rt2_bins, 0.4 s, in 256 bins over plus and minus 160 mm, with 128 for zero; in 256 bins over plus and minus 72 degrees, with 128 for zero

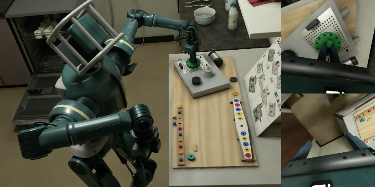R 382 -292 338, 0 0 -100, 0 100 0, 110. L 287 594 85, 0 0 -100, 18 98 0, 12. Base. Camera 709 -885 1236, -35 66 -66, 92 36 -13

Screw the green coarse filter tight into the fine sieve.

0 128 128 128 128 128 128 0 128 128 128 128 128 70 255 128 128 128
